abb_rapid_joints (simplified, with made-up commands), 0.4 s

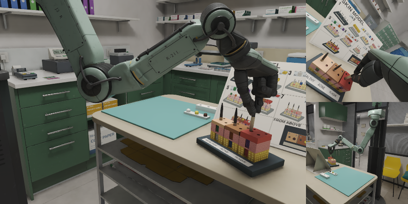R joints 63 18 106 21 -86 -41, 416 -481 164, 1 -20 -98, 94 -33 7, 0, tips 20 45 148, 22 67 150, 8 54 76, -13 51 67. Torso joints 746. Base. Camera -218 -681 347, 71 65 -27, 67 -74 1
MoveAbsJ [62.9,17.7,106.2,20.6,-86.2,-41.3], v10, fine, tool0;
g_MoveTo 0.0;
Set_thumb [19.6,44.8,148.4];
Set_index [21.9,67.3,150.2];
Set_middle [8.5,54.4,76.0];
Set_ring [-13.3,51.3,67.4];
Set_torso [745.8];
Set_base [0.0,0.0,0.0];

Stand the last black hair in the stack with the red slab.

MoveAbsJ [62.9,17.2,105.9,20.6,-85.3,-41.7], v20, fine, tool0;
Set_thumb [20.6,52.0,146.3];
Set_index [22.5,61.0,147.9];
Set_middle [8.4,54.5,76.0];
Set_ring [-13.3,51.4,67.3];
Set_base [0.0,0.1,0.0];
